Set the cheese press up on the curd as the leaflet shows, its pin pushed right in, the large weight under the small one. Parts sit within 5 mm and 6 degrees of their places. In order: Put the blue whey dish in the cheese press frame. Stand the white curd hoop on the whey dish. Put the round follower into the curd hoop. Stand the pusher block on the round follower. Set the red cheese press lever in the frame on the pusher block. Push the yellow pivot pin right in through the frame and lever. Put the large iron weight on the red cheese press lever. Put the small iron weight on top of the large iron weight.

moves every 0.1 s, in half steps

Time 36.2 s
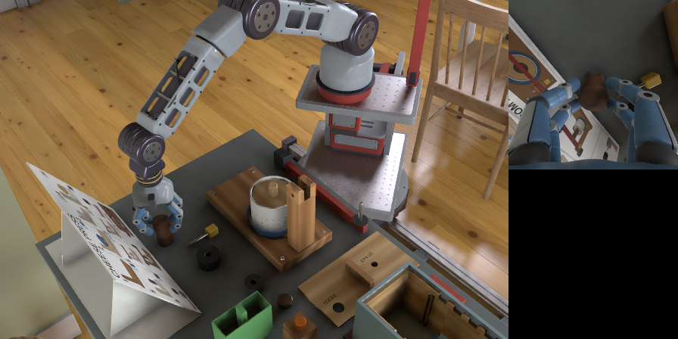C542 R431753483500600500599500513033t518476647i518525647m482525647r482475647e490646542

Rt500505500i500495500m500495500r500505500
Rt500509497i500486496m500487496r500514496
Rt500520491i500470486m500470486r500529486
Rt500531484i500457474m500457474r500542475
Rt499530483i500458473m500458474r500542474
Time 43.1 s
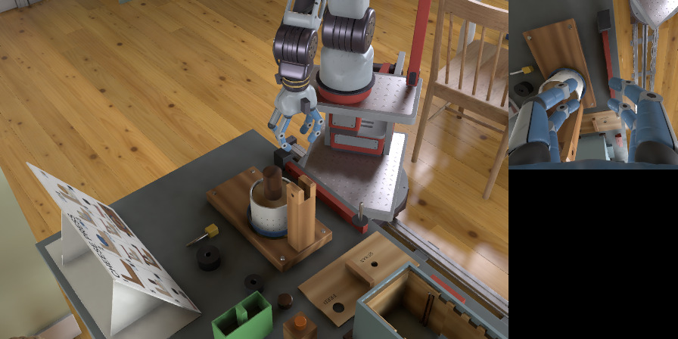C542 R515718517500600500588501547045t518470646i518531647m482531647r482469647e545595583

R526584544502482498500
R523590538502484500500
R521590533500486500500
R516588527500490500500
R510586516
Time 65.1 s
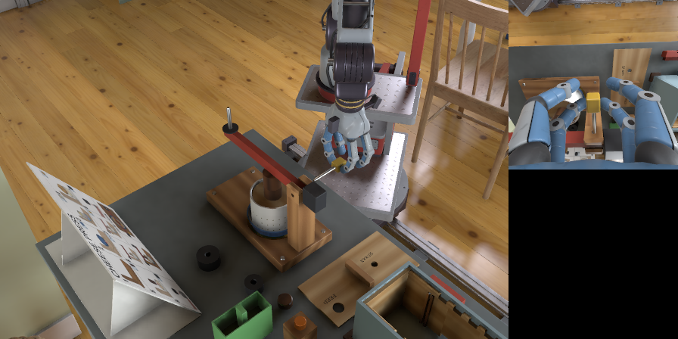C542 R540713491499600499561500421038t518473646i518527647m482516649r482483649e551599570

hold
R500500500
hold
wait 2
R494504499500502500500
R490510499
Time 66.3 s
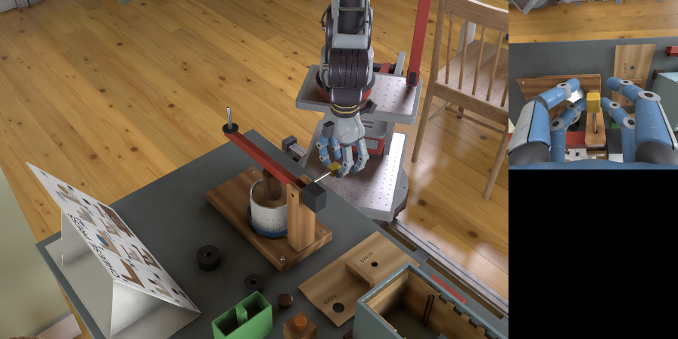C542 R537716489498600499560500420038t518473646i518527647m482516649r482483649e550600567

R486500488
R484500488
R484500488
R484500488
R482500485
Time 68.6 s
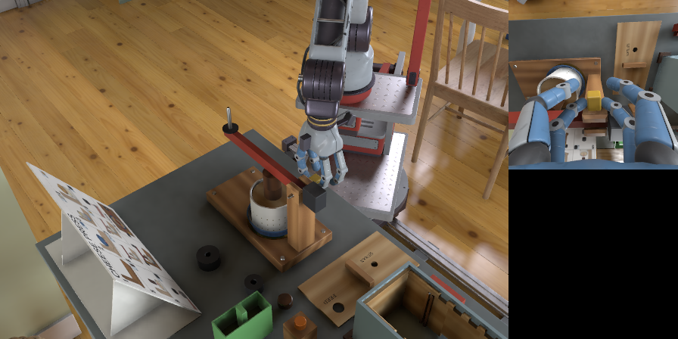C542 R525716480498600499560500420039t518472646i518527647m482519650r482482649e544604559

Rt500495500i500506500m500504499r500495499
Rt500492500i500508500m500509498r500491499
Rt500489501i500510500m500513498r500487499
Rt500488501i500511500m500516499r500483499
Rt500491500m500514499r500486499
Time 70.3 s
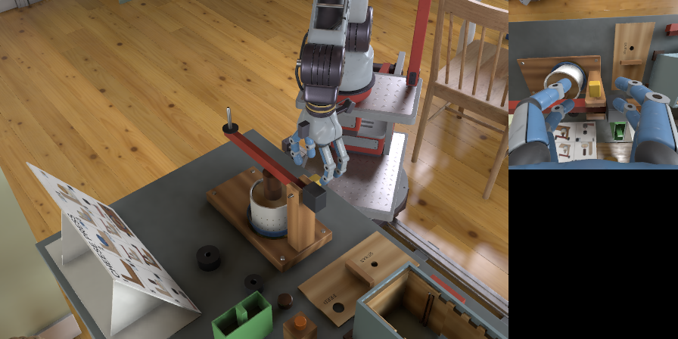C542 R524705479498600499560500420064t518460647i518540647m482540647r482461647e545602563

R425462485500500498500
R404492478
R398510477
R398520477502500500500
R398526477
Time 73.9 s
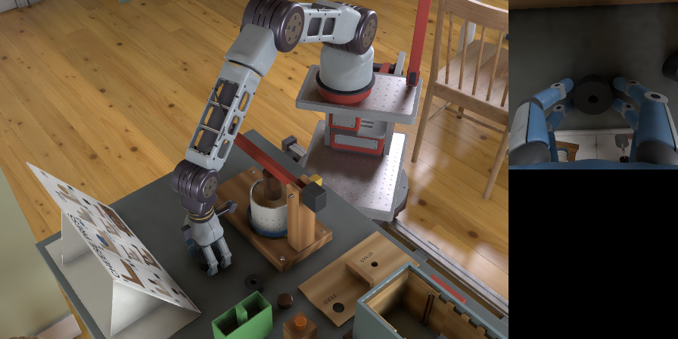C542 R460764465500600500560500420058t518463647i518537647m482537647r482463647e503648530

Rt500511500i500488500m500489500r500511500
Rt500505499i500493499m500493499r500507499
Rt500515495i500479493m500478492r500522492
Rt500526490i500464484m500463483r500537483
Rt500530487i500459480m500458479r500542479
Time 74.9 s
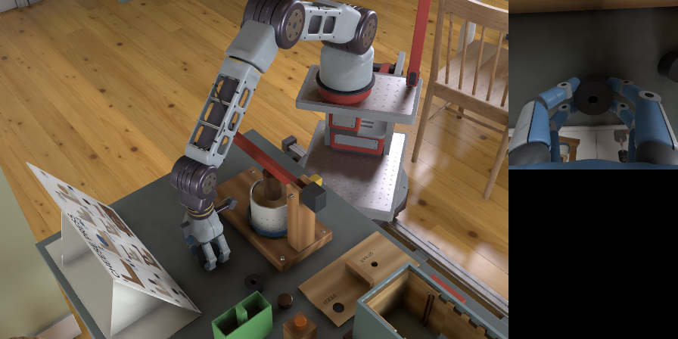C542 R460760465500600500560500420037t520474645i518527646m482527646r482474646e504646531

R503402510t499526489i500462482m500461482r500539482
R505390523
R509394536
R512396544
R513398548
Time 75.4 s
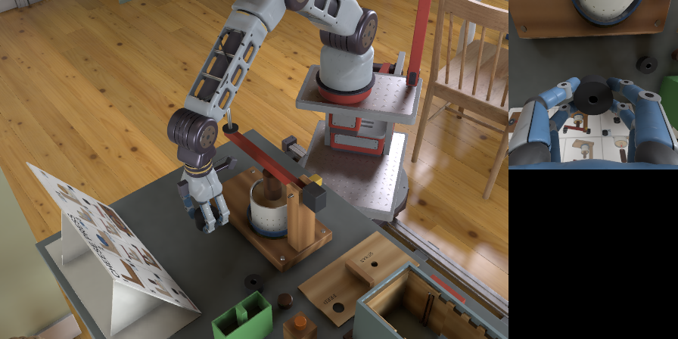C542 R462733472500600500560500420036t520474645i518527646m482527646r482474646e510628542

R513402552
R512404554
R515408561t498525490i501462483m501462482r501538482
R517412567
R518418573
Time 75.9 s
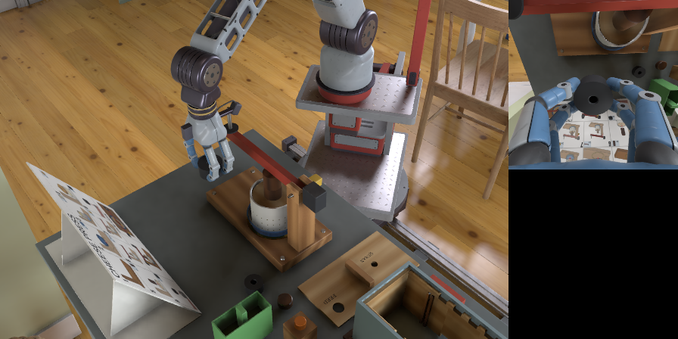C542 R466708488500600499561500420037t520474645i518527646m482527646r482474646e519611559

R521426580
R522432586
R522434588t498526489i501462482m501461482r501538482
R522436588
R522442586i501462482m501461482r501538482
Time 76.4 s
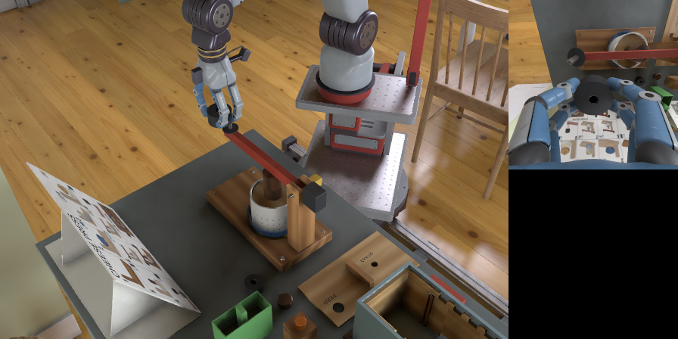C542 R471692508500600499560499420037t519474645i518527646m482527646r482474646e531598579

R517466575i501462482m501461481r501538482
R515494561i501461482m501461481r501539482
R507520533i501461482m501461481r501539481
R503528510i501461481m501461481r501539481
R500520500i501461482m501461482r501539482
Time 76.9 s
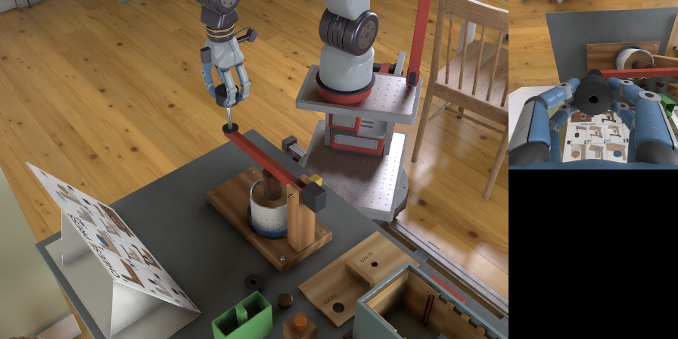C542 R475690524500600500560500420037t519474645i518527646m482527646r482474646e537595588

Ri501461482m501461482r501539482
Ri502461482m502461482r502539482
Ri502461482m502461482r502539482
R498498498i502461482m502461482r502538482
R499504496i502461482m502461482r502538482
R499510494i502461482m502461482r502538482
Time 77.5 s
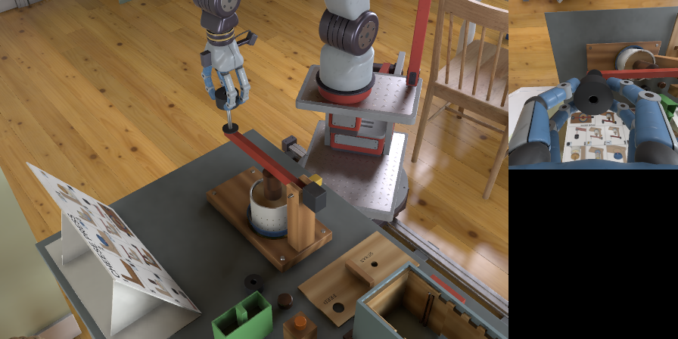C542 R475691523500600500560500420037t519474645i518527646m482527646r482474646e536595588

R499512496i502461482m502461482r502538482
R500514498i502461482m502461482r502538482
R502518500i502461482m502461482r502538482
R500522500i502461482m502461482r502538482
R500528500i502461482m502461482r502538482
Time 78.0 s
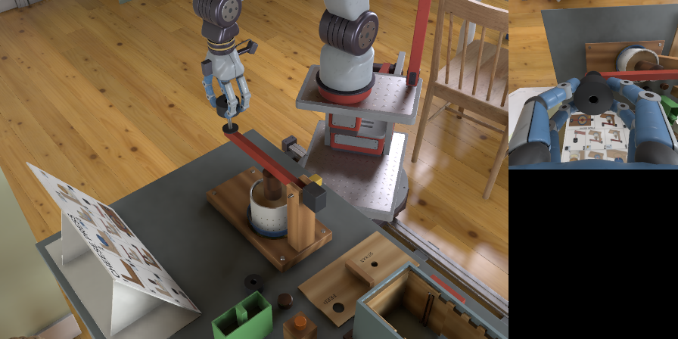C542 R475697523500600500560500420037t519474645i518527646m482527646r482474646e534596586

R500534500i502461482m502461482r502538482
R502538500i502461482m502461482r502538482
R500534500i502461482m502461482r502538482
R502526500i502461482m502461482r502538482
R500520500i502461482m502461482r502538482
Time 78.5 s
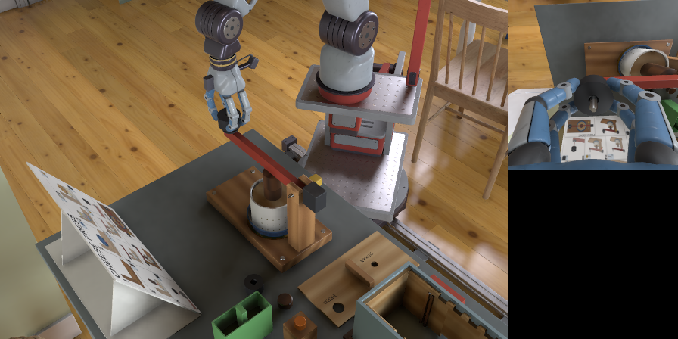C542 R475706523500600500560500420037t519474645i518527646m482527646r482474646e532597583

R500514500i502461482m502461482r502538482
R500512500i502461482m502461482r502538482
Ri502461482m502461482r502538482
Ri502461482m502461482r502539482
Ri502461482m502461482r502539482
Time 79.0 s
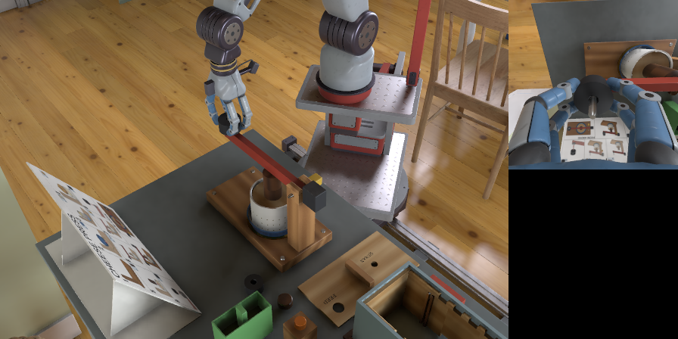C542 R475709523500600500560500420037t519474645i518527646m482527646r482474646e531598582

R500500500i502461482m502461482r502539482
Ri502461482m502461482r502539482
R500502500t499520493i502470488m502469488r502530488
Rt500507498i501489497m501489497r501511497
Rt500499500i500500501m500500501r500500501
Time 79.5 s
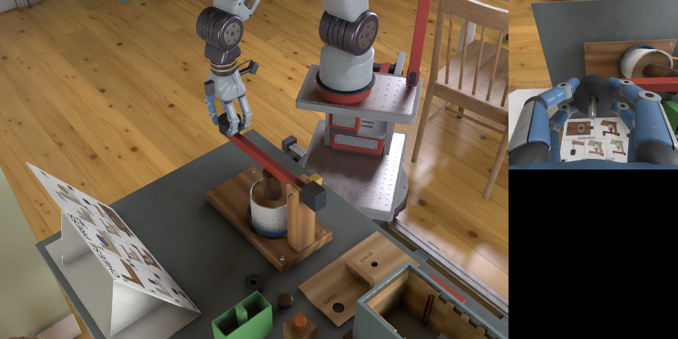C542 R475709523500600500560499420038t519473646i518527646m482527646r482473646e531598582

Ri500501500m500501500r500500501
Rm500501500r500501500
Rt500500499i500501500r500501499
Rt500498500i500502500m500502500r500499499
Rt499493500i500507500m500507500r500493499
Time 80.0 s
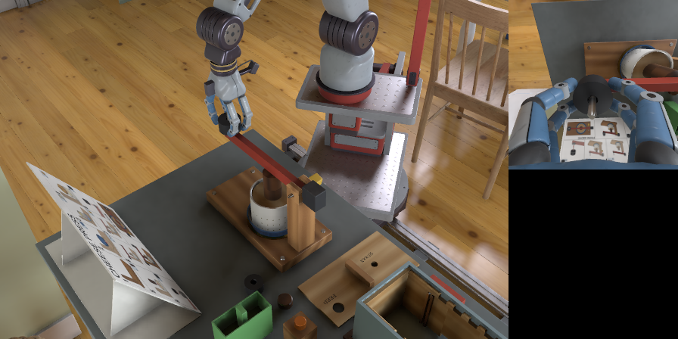C542 R475709523500600500560500420045t519470646i518530646m482530646r482470646e531598582

Rt499491501i500509500m500509500r500491500
Ri500507500m500507500r500492500
Rt500497500i500503500r500496500
Rr500499500
R500498500t500501500
R500482500
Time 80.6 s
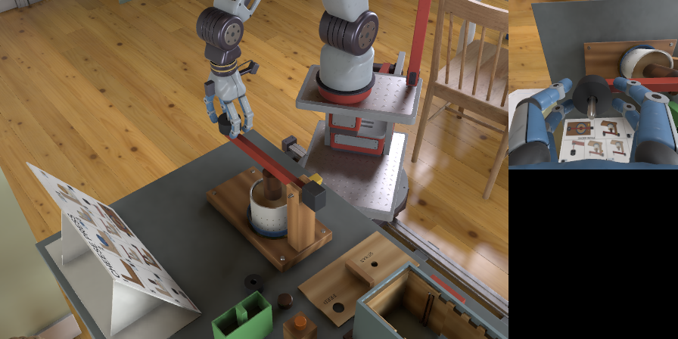C542 R475709523500600500560500420059t519462646i518538646m482537646r482462646e531598582

R500460500
R500434500
R501418492500498500500
R506420471
R510440443500496500500
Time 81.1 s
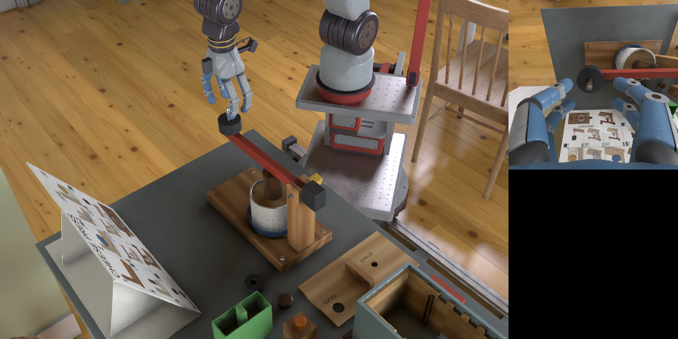C542 R475694521500600500561500421059t519463646i518538646m482537646r482462646e535596586

R512482421500494500500
R513518409500494500500
R514538405500494500500
R516542405500494500500
R514544405500494500500
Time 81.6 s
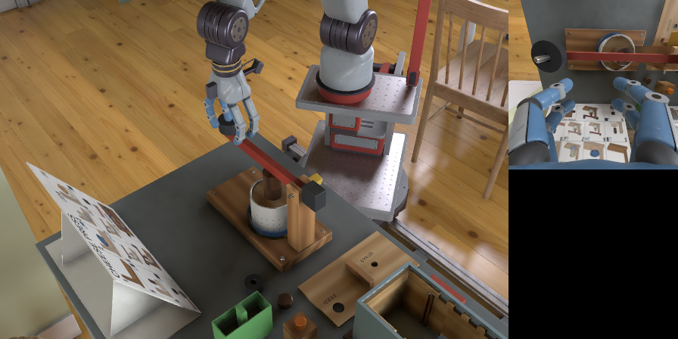C542 R479694499500600500565500424059t519463646i518538646m482537646r482462646e530602570

R514544407498494500500
R513548409498494500500
R513554413498494500500
R512562417498494500500
R513568425498496500500
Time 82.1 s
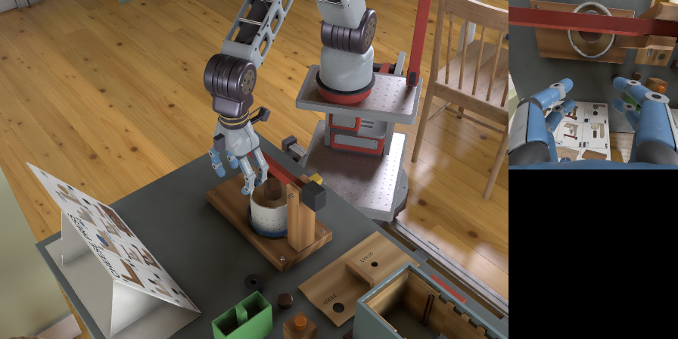C542 R483709472500600500570500428059t519463646i518538646m482537646r482462646e524614550

R512576431500496500500
R509580435498496500500
R509582437498496500500
R509582439498496500500
R509584441500496500500
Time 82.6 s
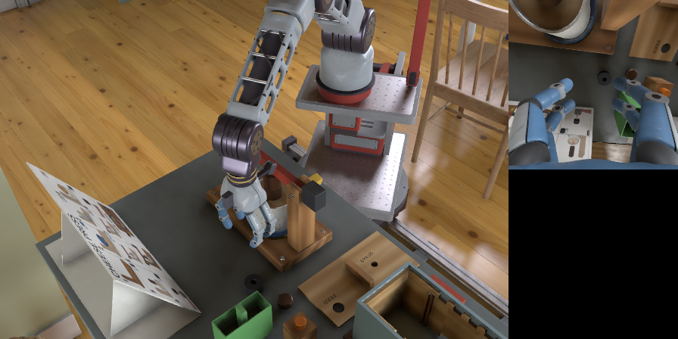C542 R485731454501600500572500431059t519463646i518538646m482537646r482462646e521631533

R508584445500496502500
R505586462
R505582480
R501564494498500500500
R500542498
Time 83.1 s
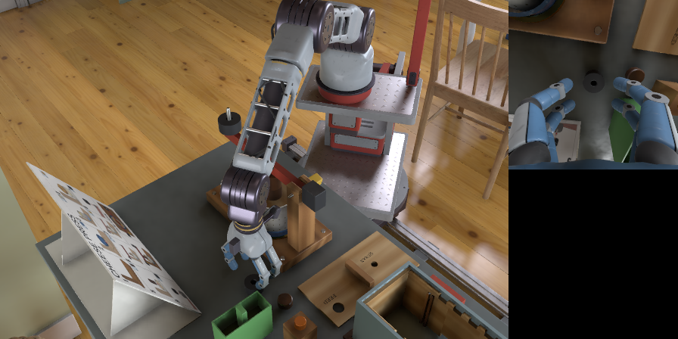C542 R487751445500600501573501432059t519463646i518538646m482537646r482462646e519647522

R500518502
R500506500
hold
R500500500
R500502500t500501500i500499500m500499500r500502500
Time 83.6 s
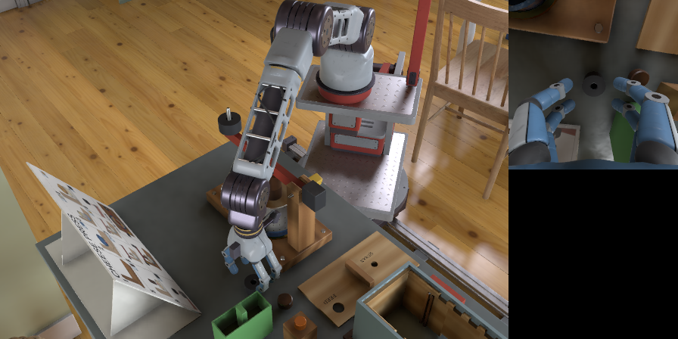C542 R487755445500600500573500432059t519463646i518538646m482537646r482462646e519648522

R502514500t500505500i500495500m500495500r500505500
R504526501
R502532500t500501500i500499500m500499500r500501500
R500534500t500507499i500490499m500490499r500510499
R500528500t500501500i500499500m500499500r500501500
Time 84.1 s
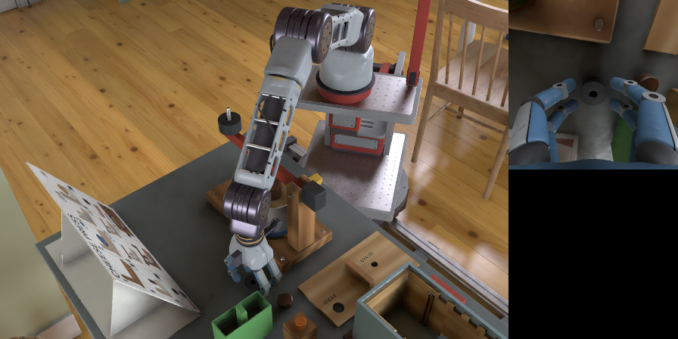C542 R487762445500600500573500432045t519469646i518531646m482530646r482469646e519651520

R500520500t500504500i500495500m500495500r500505500
R500510500t500497501i500503501m500503501r500497501
R500504500
Rt500498500
Rr500499500
Rt500502500i500498500m500498500r500502500
Rt500506500i500494500m500494500r500506500
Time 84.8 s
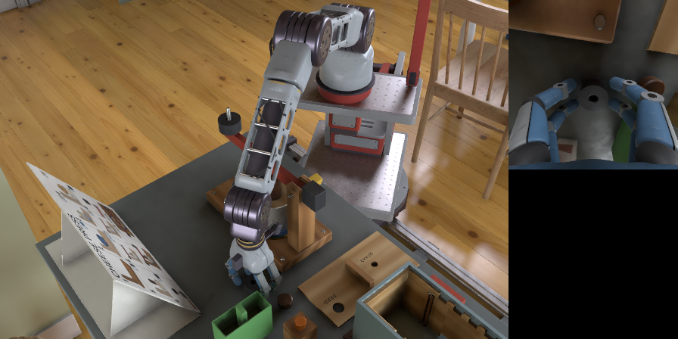C542 R487764445500600500573500432048t519468646i518532647m482532647r482468647e518652519

Rt500509500i500491500m500491500r500509500
Rt500510500i500489500m500489500r500511500
Rt500511500i500489500m500489500r500512500
Rt500504499i500493498m500493498r500507498
Rt500513494i500480491m500479491r500521491
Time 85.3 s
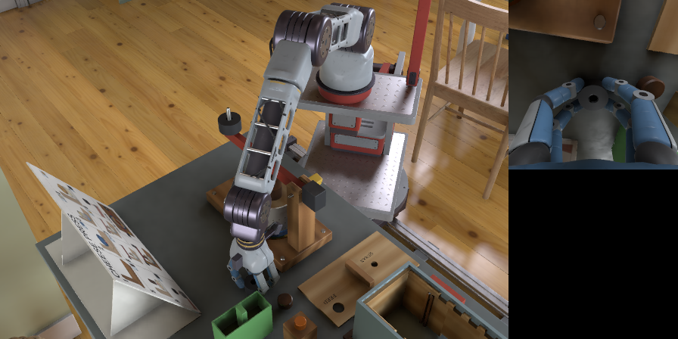C542 R487764445500600500573500432025t519480647i518521647m482522647r482478647e518652519

Rt500520490i500470484m500468484r500532484
Ri500471486
Rt499519491r500531485
R500494500
R500476500
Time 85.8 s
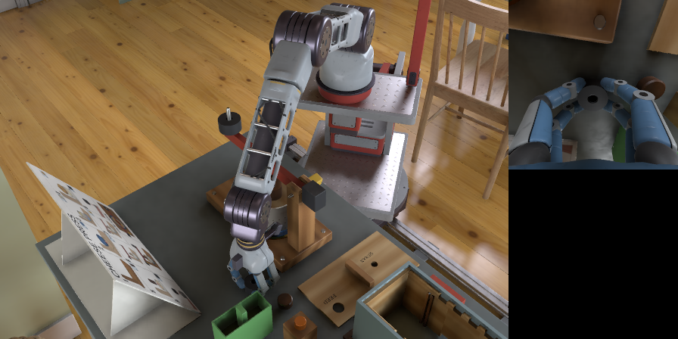C542 R487765445500600500573500432020t520482645i518518645m482519645r482480646e518652519

R500454500i500471486
R500426500
R500404502t499522490i500467483m500467482r500535482
R499390510t499525488i500464480m500463479r500539478
R497392524t498528485i500460476m500459475r500542474
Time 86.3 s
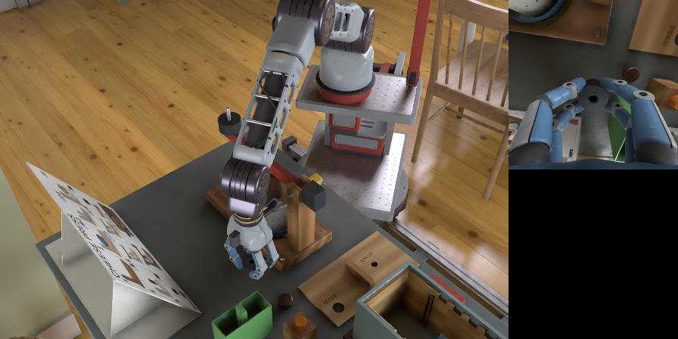C542 R487744446500600500574500432020t520482645i518518645m482518645r482481646e521641525

R494400544
R489412563
R487424579
R485434589
R487438591
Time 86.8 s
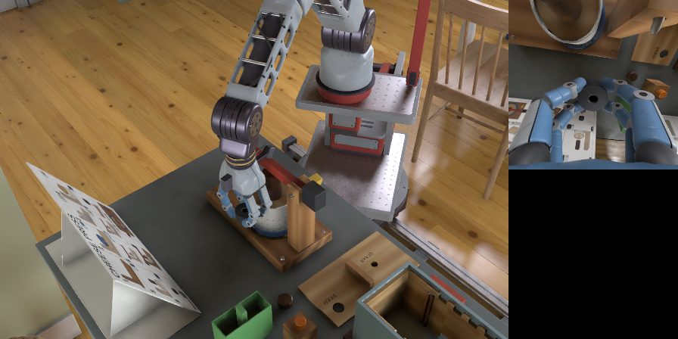C542 R484721464500600499573500432019t520483645i518518645m482518645r482481645e523621542

R485438593
R485438593
R485438593
R485438593
R485438593
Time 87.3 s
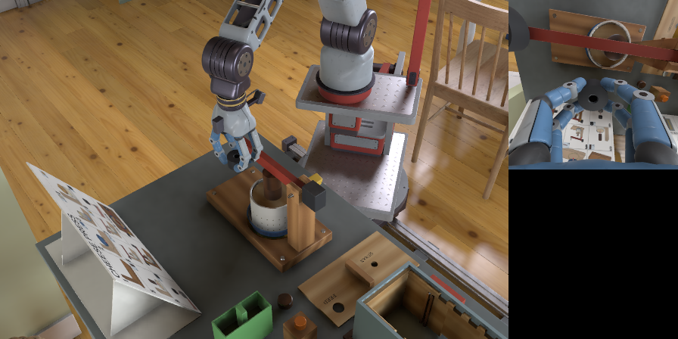C542 R480704489500600499574500432019t520483645i518518645m482518645r482481645e527606563

R485438591
R485438591
R485438593
R485444591
R487468579
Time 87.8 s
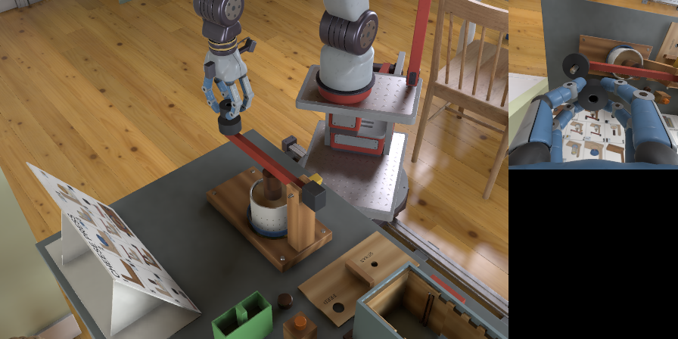C542 R477688514500600499574499432019t520483645i518518645m482518645r482481645e535596583

R489496563
R493520535i501460476m501460476r501541475
R498530512i501460476m501460476r501541475
R500522500i501460476m501460476r501541475
Ri501460476m501460476r501541475
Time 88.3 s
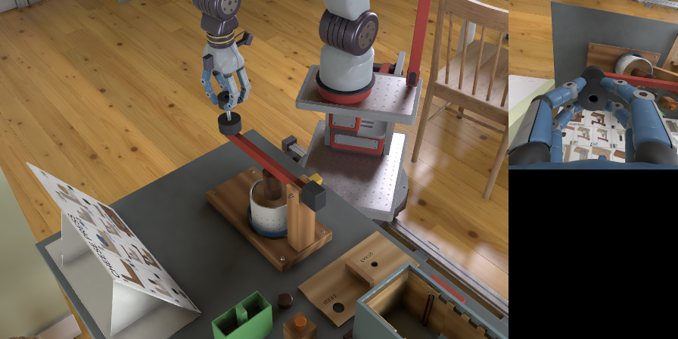C542 R475692523500600500574500432019t520483645i518518645m482518645r482481645e536595587

R500498500i501460476m501460476r501541475
Ri501460475m501460475r501541474
R500500500i502460475m502460475r502541474
R500506500i502460476m502460476r502541475
R500514502i502460476m502460476r502541475
R500520502i502460476m502460476r502541475
R500522500i502460476m502460476r502541475
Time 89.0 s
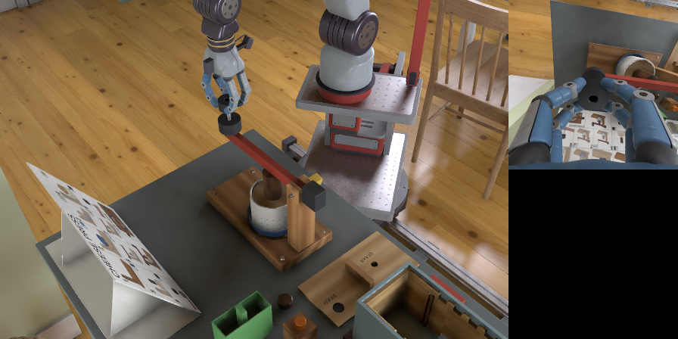C542 R475695523500600500573500432019t520483645i518518645m482518645r482481645e535596586

R500526498i502460476m502460476r502541475
R502532500i502460476m502460476r502541475
R502528500i502460476m502460476r502541475
R500518500i502460476m502460475r502541475
R500508500i502460476m502460475r502541475
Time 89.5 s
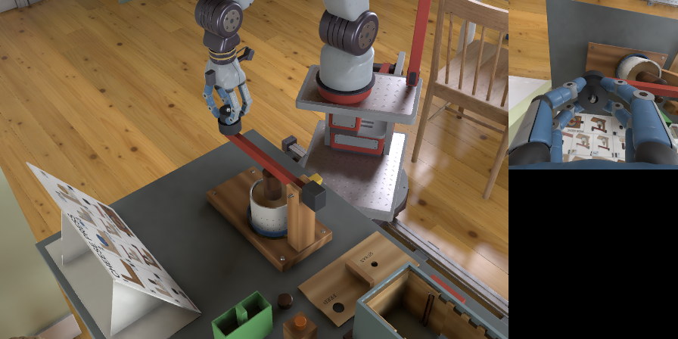C542 R475702523500600500573500432019t520483645i518518645m482518645r482481645e533597584

Ri502460476m502460476r502541475
Ri502460476m502460476r502541475
Ri502460476m502460475r502541474
R500502500t498521490i502468484m502468483r502533483
Rt499507497i501488496m501488496r501512496
Rt500499500i500500501m500500501r500500501
Ri500501500m500501500r500499500
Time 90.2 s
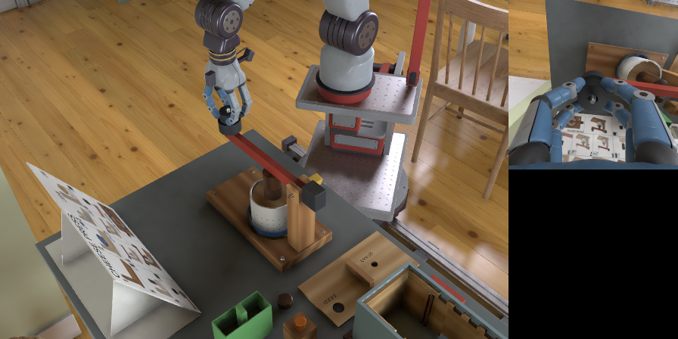C542 R475702523500600500573500432021t520482645i518519645m482519645r482480646e533597584

hold
Rt500500499i500500499m500500499
Rt500498500i500502500m500502500r500499500
Rt499492500i500507500m500508500r500494500
Rt498486501i500513500m500513500r500488500
Rt498485501i500516501m500515501r500484500
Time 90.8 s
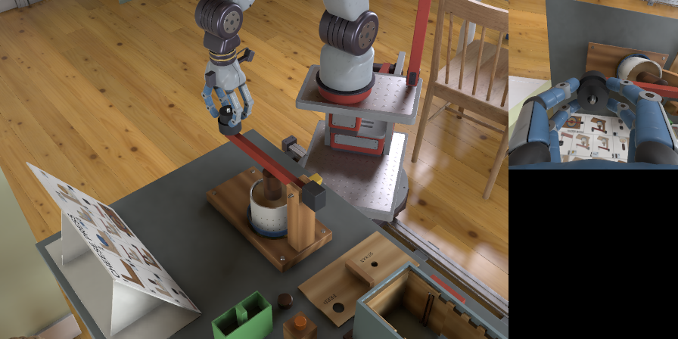C542 R475703523500600500574500432038t519473645i518527646m482527646r482473646e533597584

Rt499487501i500514501m500513501r500487500
Rt500490501i500511501m500511501r500489501
Rm500507500
Rr500496500
R500496500
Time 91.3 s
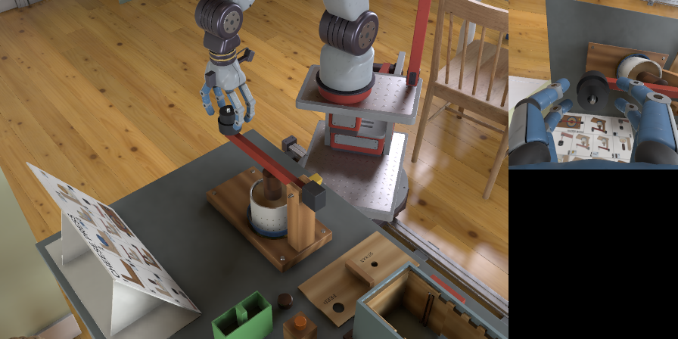C542 R475703523500600500573500432069t519457647i518542647m482543647r482457647e533597584

R500484500
R500468500
R502446502
R507428507
R521426521
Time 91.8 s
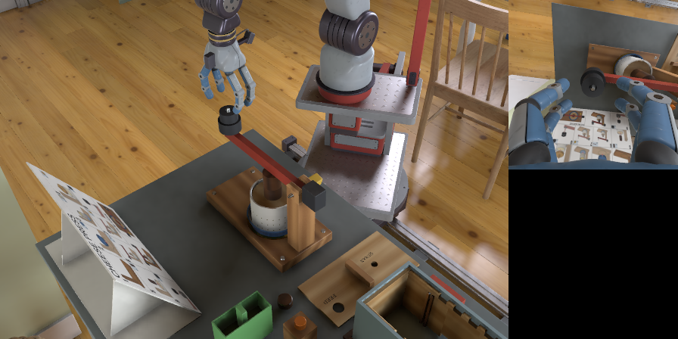C542 R476689524500600500573500432069t519457647i518543647m482543647r482457646e537595588

R533434535
R542452546
R544470547
R535482537
R523488524
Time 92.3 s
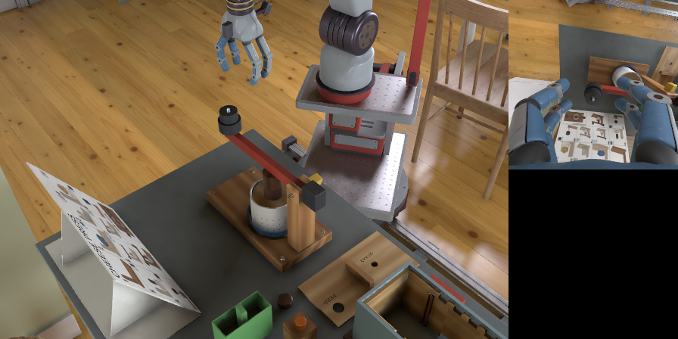C542 R486680534500600500574500432069t519457647i518543647m482543647r482457646e549592601

R510494512
hold
hold
hold
hold
